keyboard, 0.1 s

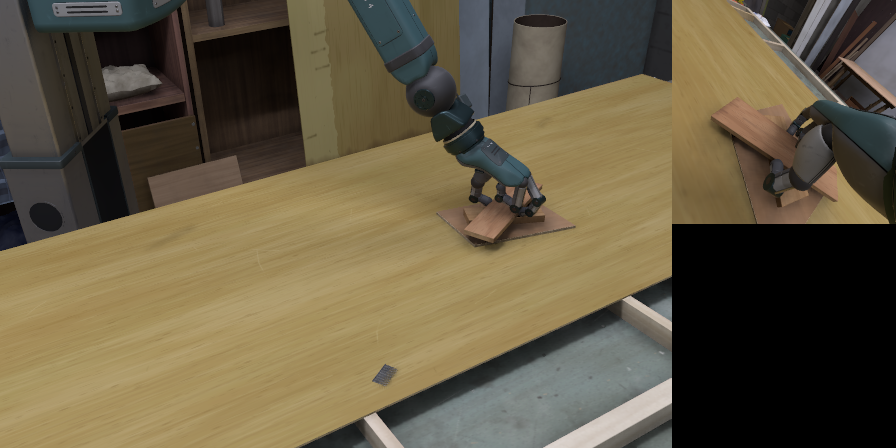R 249 556 948, 10 98 14, 81 0 -59, 28, tips 16 17 107, 16 76 108, 6 45 63. Camera 602, -2 51 86, 100 4 0

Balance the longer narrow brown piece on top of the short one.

> r1 x2 thumb -1 -7 1 index -1 7 2
